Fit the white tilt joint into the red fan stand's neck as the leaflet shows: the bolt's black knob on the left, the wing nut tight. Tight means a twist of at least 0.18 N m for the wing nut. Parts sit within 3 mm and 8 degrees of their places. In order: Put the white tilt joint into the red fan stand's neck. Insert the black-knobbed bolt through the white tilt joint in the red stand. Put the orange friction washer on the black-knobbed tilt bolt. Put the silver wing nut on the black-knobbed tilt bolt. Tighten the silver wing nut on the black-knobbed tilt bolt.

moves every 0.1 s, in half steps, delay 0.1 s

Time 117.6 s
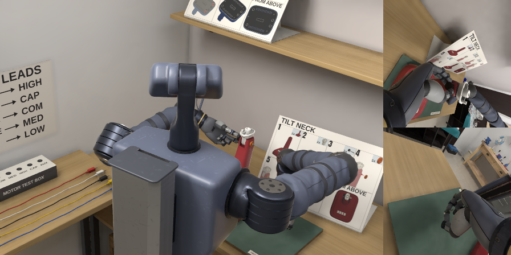C528 R592766582500600500492500400003t517534606i518559607m507544565r490541559l478541553e611683542 L551716640573500431451430449017t515469623i524437625m506437625r490457556l478458551e442719612

Rt501503499r500501499
hold
R499496502502500501500
R493482510513496509500
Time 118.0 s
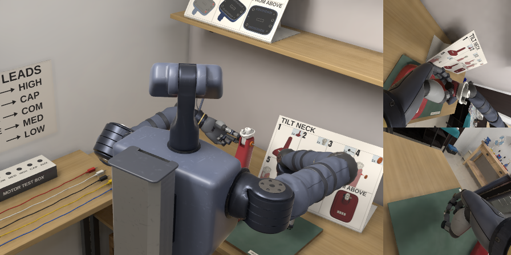C528 R592766582500600500492500400003t518534606i519559607m506544564r490542558l478541552e611683542 L551716640573500431451429449017t515469623i524437625m506437625r490457556l478458551e442719612

R488466521524494518500
R487458527529492521500 L501500498
R487458527529492521500
R487460527529492521500
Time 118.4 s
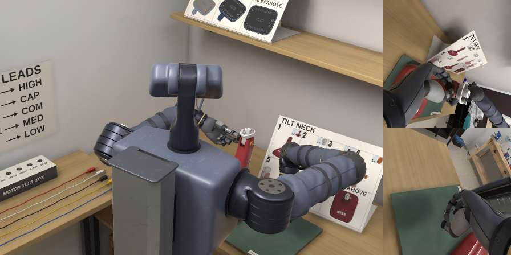C528 R589760587489598514495514401003t518534606i519559607m506544564r490542557l478541552e615679537 L551716640573500431451430449017t515469623i524437625m506437625r490457556l478458551e442719612

R487460527531492523500
R487460527531492523500
R487460527528494523500
R486462529528494523500
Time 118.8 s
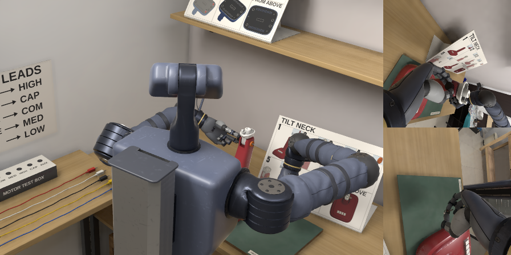C528 R586751593472589535497535406003t518534606i519559607m506544564r490542557l478541552e621676530 L551716640573499431451430449017t515469623i524437625m506437625r490457556l478458551e442719612

R486464529531492523500
R487462527531492523500
R487462527529492521500 Lt502482494i498509497
R486462529529492521500
